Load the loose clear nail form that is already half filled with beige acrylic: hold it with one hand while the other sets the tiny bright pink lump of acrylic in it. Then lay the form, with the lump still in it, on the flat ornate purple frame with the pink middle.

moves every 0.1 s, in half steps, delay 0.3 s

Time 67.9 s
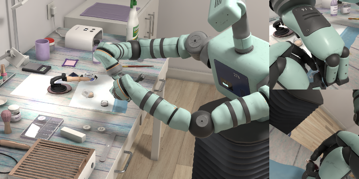C527 R504705623500600500587500451002t515527591i515546592m505537557e510681696 L501704621537579549579500439003t515473591i516452592m506464557e567688554

Lt500499500
hold
hold
L496480489
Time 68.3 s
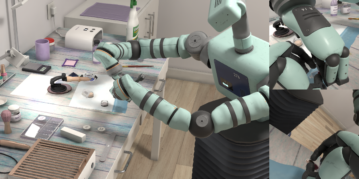C527 R504705623500600500587500451002t515527591i515546592m505537557e510681696 L501704621537579549579500439007t514475591i515447592m506464562e567688554

L491462477500498500500
L498458466497492507500
R503496501 L510462459494484518500
R500494507502506499500 L523470456491480524500
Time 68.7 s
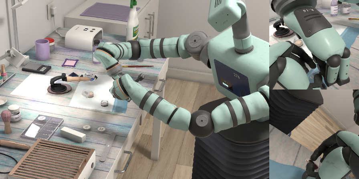C527 R504705623500600500587500451002t515527591i515546592m505537557e510681696 L500701619537579549579500439006t515474591i515447592m506464562e566685553

R497492514502510499500 L531478458491478524500
R493490523503516498500e506500517 L532480460491476524500
R488488531505522497500 L530480461489476525500
R483486538506526494500 L531482463489478525500
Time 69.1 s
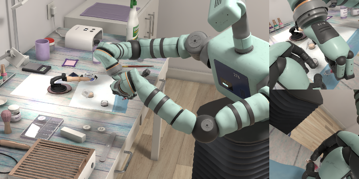C527 R504705624500600501586500449002t515527591i515546592m505537557e510681697 L501695611523584548585507448006t515474591i515447592m506464562e570687543

R483484545508530493500 L531482463491478524500
R481484549508532493500 L531482463491478524500
R480484552506534494500 L530482465492480521500
R478488553505536497500 L525486468493482519500
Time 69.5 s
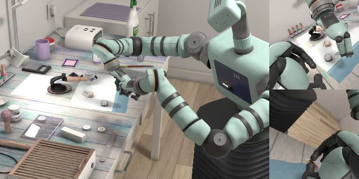C527 R500703632505600504575499434002t515527591i515546592m505537557e513677706 L507691601493590543591523465006t515474591i515447592m506464562e580693529

R476490554505534497500 L521488473493484516500
R475492555502534496500 L518490480494488513500
R475494555501536497500 L512490486495492510500
R476494554502536499500e534482538 L508494493499496505500
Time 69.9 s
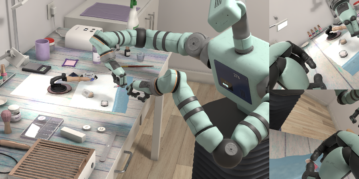C527 R496701642510599506557499418002t515527591i515546592m505537557e518672714 L512688594474590536590535476006t515474591i515447592m506464562e584695524

R478492556502534499500t500502499i501497498
R478494556502534499500
R478496556502536499500
R478494556502536499500
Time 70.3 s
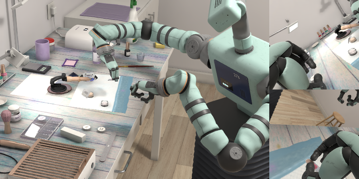C527 R489699656514599503529499404002t515527591i515546592m505537557e528664726 L514687591465588531589542481006t515474591i515447592m506464562e588697522

R478494556501536497500
R478494556501536497500
R476494557502536499500
R475494555502534499500 L503496498
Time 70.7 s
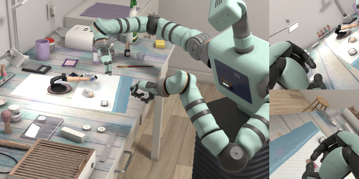C527 R484699667515599500505499400002t515526591i516546592m505537557e533662731 L514687591465588531589542481006t515474591i515447592m506464562e588697522

R471496553502534499500
R467496553502536499500
R462498553500536500500
R458500551501536502500
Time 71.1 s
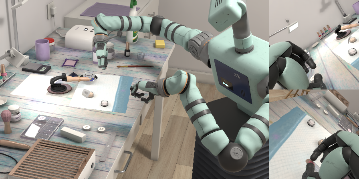C527 R477698681517599495475500403002t515526591i516546592m505537557e540665735 L514687591465588531589542481006t515474591i515447592m506464562e588697522

R456500550501536502500
R454500551501534502500
R452502552503534501500
R454502551503536501500
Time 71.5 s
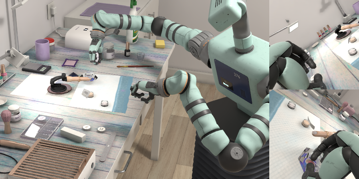C527 R467699693515598491449500414002t515526591i516546592m505537557e541666736 L514687591465588531589542481006t515474591i515447592m506464562e588697522

R454500551501536502500
R454500551501536502500
R454500551501536502500
R454500551501536502500
